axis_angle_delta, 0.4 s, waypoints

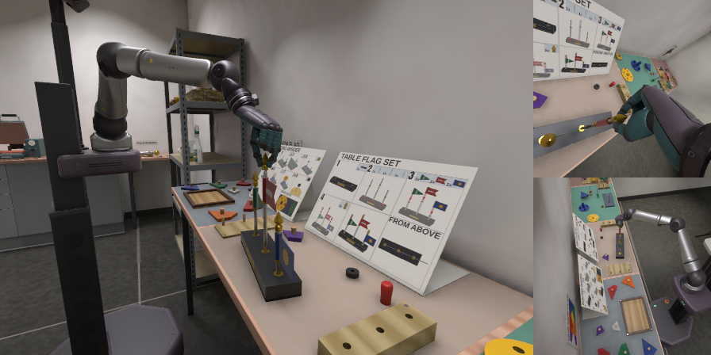R 316 -691 270, -9 -6 -99, 46 -89 2, 3, tips 16 33 124, 17 57 125, 7 45 63, -10 42 56, -22 42 51. Base. Camera -46 -1203 353, 57 80 -19, 81 -58 0

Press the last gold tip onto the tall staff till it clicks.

position: 0.0 0.0 -0.7; gripper: 0.0; thumb: 0.1 1.4 -0.5; index: 0.2 -1.5 -0.6; middle: 0.0 0.0 0.0; ring: 0.0 -0.1 0.1; little: 0.1 -0.1 0.0
base: 0.0 0.0 0.0
